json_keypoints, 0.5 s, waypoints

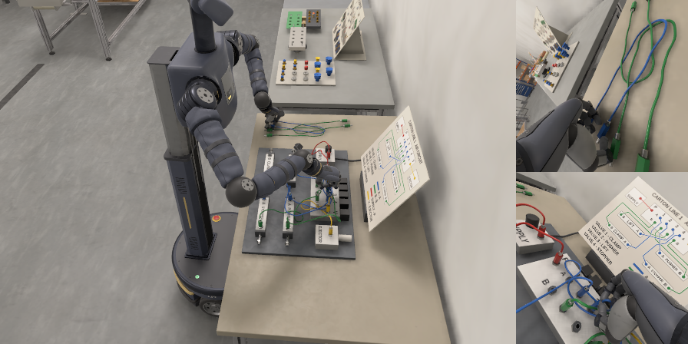R 516 -133 80, 7 4 -100, 90 43 8, 0, tips 17 37 106, 19 55 108, 6 45 63, -10 43 56, -22 42 51. L 215 348 1, -19 0 -98, -46 -88 9, 12, tips 17 -28 107, 17 -67 108, 6 -43 74, -10 -40 66, -21 -39 60. Base. Camera 508 -1379 1250, -16 73 -66, 98 17 -4
{"right": {"points": [507.7, -138.3, 199.4, 506.8, -137.2, 79.0, 524.8, -128.7, 80.6], "thumb": [17.0, 37.3, 105.7], "index": [18.6, 55.2, 107.9], "middle": [6.3, 44.9, 63.1], "ring": [-9.9, 42.9, 56.4], "little": [-21.9, 42.1, 51.1]}, "left": {"points": [238.5, 348.6, 119.2, 207.8, 334.0, 2.9, 222.7, 362.7, -0.1], "thumb": [17.1, -27.6, 106.6], "index": [17.5, -66.5, 107.9], "middle": [5.9, -43.5, 74.2], "ring": [-9.7, -40.1, 65.7], "little": [-21.0, -39.4, 59.7]}, "base": [0.0, 0.0, 0.000]}

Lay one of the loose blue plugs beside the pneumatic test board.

{"right": {"points": [507.3, -139.3, 188.4, 506.1, -138.5, 68.0, 524.1, -130.0, 69.5], "thumb": [19.0, 46.2, 101.6], "index": [20.7, 47.2, 102.8], "middle": [6.3, 45.0, 63.0], "ring": [-10.0, 43.0, 56.2], "little": [-21.3, 41.8, 51.8]}, "left": {"points": [239.1, 348.3, 118.7, 209.1, 335.4, 2.3, 222.4, 360.9, -0.4], "thumb": [17.0, -31.1, 106.7], "index": [17.5, -61.5, 107.9], "middle": [5.8, -43.8, 73.7], "little": [-21.7, -39.4, 59.2]}}
